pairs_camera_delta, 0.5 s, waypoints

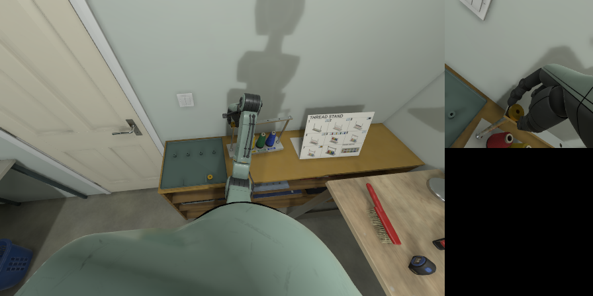R 63 -137 826, -1 57 82, -20 -81 56, 0, tips 1 43 148, 38 71 150, 8 53 84, -13 50 74. Base. Head 24 54. Camera 865, 0 -59 -81

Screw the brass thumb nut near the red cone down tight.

position x=+0 y=+0 z=+0 grip=-1 thumb thumb_x=+14 thumb_y=+1 thumb_z=-1 index index_x=-10 index_y=-2 index_z=-2 middle middle_x=+0 middle_y=+0 middle_z=+0 ring ring_x=+0 ring_y=+0 ring_z=-1 | base forward=+0 left=+0 turn_left=+0.0
